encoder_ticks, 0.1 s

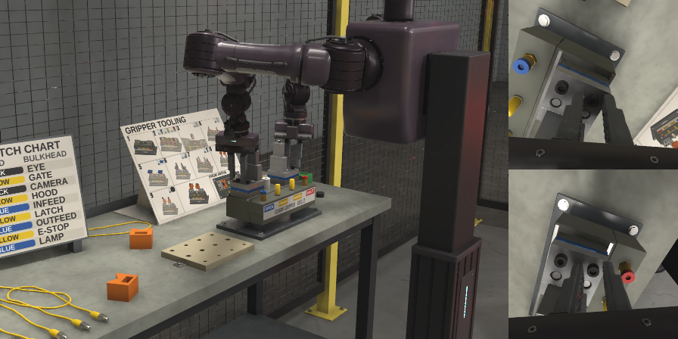R joints 100 37 -113 109 -67 5 46, 431 -124 140, -3 8 -100, -91 -42 0, 20. L joints 95 31 -108 101 -70 1 91, 467 90 140, 3 -8 -100, 94 35 0, 20. Torso joints 844. Base. Camera -726 1569 657, 59 -77 -25, -79 -61 1
3183,2471,759,3290,1283,2103,2573,20,3131,2398,823,3200,1257,2061,3080,20,844,0,0,2048

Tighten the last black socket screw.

3198,2458,740,3282,1291,2121,2483,7,3128,2398,828,3204,1251,2051,3177,7,844,0,0,2048
